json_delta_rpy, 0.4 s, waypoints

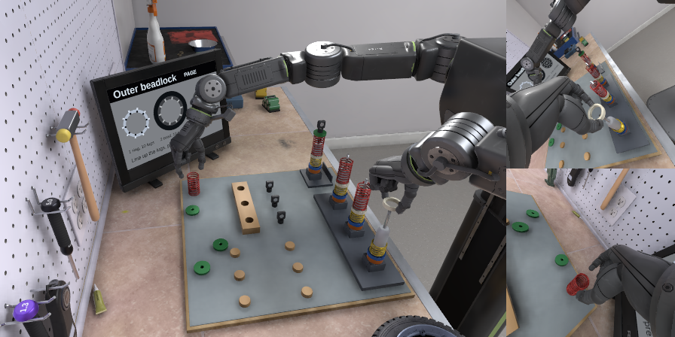R 720 -173 83, -9 15 -99, 86 51 0, 28, tips 12 11 104, 13 68 106, 5 36 62, -8 34 56, -18 33 50. L 372 129 193, -7 -3 -100, -19 98 -2, 18, tips 12 -16 104, 12 -55 105, 6 -37 54, -8 -36 48, -18 -35 44. Base. Camera 717 581 601, -16 -81 -57, -98 18 3

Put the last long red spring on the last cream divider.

{"right": {"position": {"x": -3.0, "y": 1.6, "z": -13.4}, "grip": 0.24, "thumb": {"thumb_x": 0.0, "thumb_y": 6.4, "thumb_z": 0.0}, "index": {"index_x": 0.0, "index_y": -7.5, "index_z": 0.0}, "middle": {"middle_x": 0.0, "middle_y": 0.0, "middle_z": 0.1}, "ring": {"ring_x": -0.1, "ring_y": 0.1, "ring_z": -0.6}, "little": {"little_x": -0.2, "little_y": 0.4, "little_z": -0.4}}, "left": {"position": {"x": 1.2, "y": 0.5, "z": -38.9}, "grip": 0.02, "thumb": {"thumb_x": 0.8, "thumb_y": -8.9, "thumb_z": -1.2}, "index": {"index_x": 1.0, "index_y": 8.2, "index_z": -2.1}, "middle": {"middle_x": 0.0, "middle_y": -0.1, "middle_z": -0.7}, "ring": {"ring_x": -0.5, "ring_y": 0.6, "ring_z": -0.4}, "little": {"little_x": 0.3, "little_y": 0.0, "little_z": 0.2}}, "base": {"forward": 0.2, "left": -0.1, "turn_left": 0.0}}
